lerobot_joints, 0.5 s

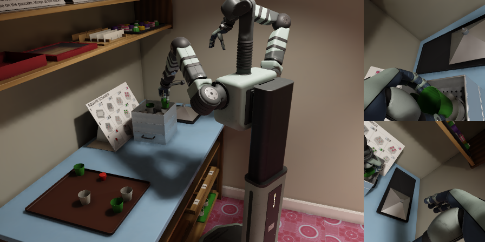R joints 170 39 64 107 83 -32 -27, 402 -204 517, -1 0 -100, 100 0 -1, 81, tips 13 -10 103, 18 89 104, 3 90 105, -11 90 102. L joints 133 -12 18 88 7 -6 -1, 601 13 216, 1 0 -100, -96 29 -1, 44, tips 12 -10 105, 20 -66 106, 6 -67 106, -9 -34 54. Torso joints 777. Base. Camera -771 1059 863, 69 -59 -42, -66 -75 -3
{"right_j1.pos": 169.8, "right_j2.pos": 38.7, "right_j3.pos": 63.8, "right_j4.pos": 107.4, "right_j5.pos": 83.1, "right_j6.pos": -32.0, "right_j7.pos": -26.9, "right_grip.pos": 100, "right_thumb_x.pos": 12.5, "right_thumb_y.pos": -10.4, "right_thumb_z.pos": 103.3, "right_index_x.pos": 17.7, "right_index_y.pos": 89.0, "right_index_z.pos": 104.3, "right_middle_x.pos": 3.3, "right_middle_y.pos": 89.6, "right_middle_z.pos": 105.3, "right_ring_x.pos": -10.5, "right_ring_y.pos": 89.9, "right_ring_z.pos": 102.2, "left_j1.pos": 132.6, "left_j2.pos": -12.1, "left_j3.pos": 17.7, "left_j4.pos": 87.6, "left_j5.pos": 6.5, "left_j6.pos": -6.3, "left_j7.pos": -0.7, "left_grip.pos": 54, "left_thumb_x.pos": 12.3, "left_thumb_y.pos": -10.0, "left_thumb_z.pos": 104.7, "left_index_x.pos": 20.4, "left_index_y.pos": -66.1, "left_index_z.pos": 105.6, "left_middle_x.pos": 5.6, "left_middle_y.pos": -66.8, "left_middle_z.pos": 105.6, "left_ring_x.pos": -8.6, "left_ring_y.pos": -33.5, "left_ring_z.pos": 54.2, "t1.pos": 777.3, "forward.pos": 0.0, "left.pos": 0.0, "turn_left.pos": 0.0}

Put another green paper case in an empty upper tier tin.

{"right_j1.pos": 169.8, "right_j2.pos": 38.7, "right_j3.pos": 63.8, "right_j4.pos": 107.4, "right_j5.pos": 83.1, "right_j6.pos": -32.0, "right_j7.pos": -26.9, "right_grip.pos": 100, "right_thumb_x.pos": 12.5, "right_thumb_y.pos": -10.3, "right_thumb_z.pos": 103.3, "right_index_x.pos": 17.8, "right_index_y.pos": 89.0, "right_index_z.pos": 104.3, "right_middle_x.pos": 3.3, "right_middle_y.pos": 89.6, "right_middle_z.pos": 105.3, "right_ring_x.pos": -10.6, "right_ring_y.pos": 89.9, "right_ring_z.pos": 102.2, "left_j1.pos": 132.2, "left_j2.pos": -12.0, "left_j3.pos": 17.4, "left_j4.pos": 87.8, "left_j5.pos": 6.4, "left_j6.pos": -5.6, "left_j7.pos": -0.9, "left_grip.pos": 51, "left_thumb_x.pos": 12.6, "left_thumb_y.pos": -12.9, "left_thumb_z.pos": 104.6, "left_index_x.pos": 20.5, "left_index_y.pos": -66.3, "left_index_z.pos": 105.5, "left_middle_x.pos": 5.6, "left_middle_y.pos": -64.9, "left_middle_z.pos": 105.3, "left_ring_x.pos": -8.6, "left_ring_y.pos": -33.5, "left_ring_z.pos": 54.2, "t1.pos": 777.3, "forward.pos": 0.0, "left.pos": 0.0, "turn_left.pos": 0.0}
